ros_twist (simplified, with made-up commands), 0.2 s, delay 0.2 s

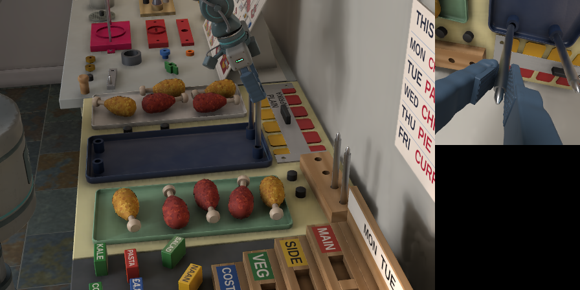R 698 -222 173, 35 -13 -93, 34 94 0, 13. Camera 77 -1534 912, 31 80 -52, 93 -38 -2

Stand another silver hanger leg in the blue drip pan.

twist: {linear: {x: 0.001, y: 0.001, z: -0.072}, angular: {x: 0.00, y: 0.00, z: 0.00}}
gripper: {position: 0.000}
